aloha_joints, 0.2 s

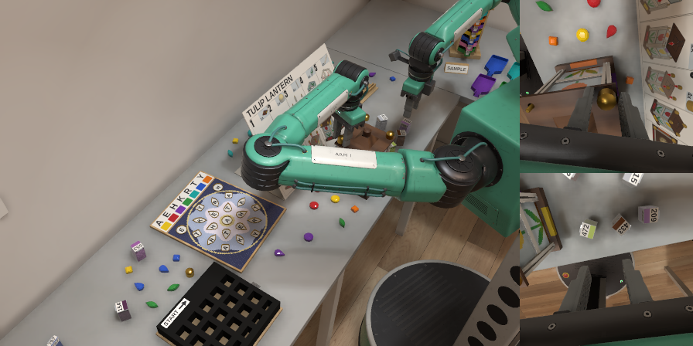R joints 109 23 -101 124 -77 78 80, 399 -25 181, -1 -1 -100, 31 -95 0, 40. L joints 101 56 -95 131 -83 90 162, 428 222 176, -1 1 -100, 100 -5 -1, 31. Torso joints 585. Base. Camera -318 1025 1176, 56 -39 -73, -58 -82 -1
[1.754, 0.977, -1.649, 2.278, -1.441, 1.568, 2.821, 0.28, 1.902, 0.399, -1.758, 2.159, -1.338, 1.364, 1.394, 0.36, 0.585, 0.000, 0.000, 0.000]

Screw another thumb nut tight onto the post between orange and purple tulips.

[1.750, 0.978, -1.645, 2.278, -1.441, 1.572, 2.750, 0.28, 1.901, 0.399, -1.758, 2.159, -1.338, 1.364, 1.394, 0.36, 0.585, 0.000, 0.000, 0.000]
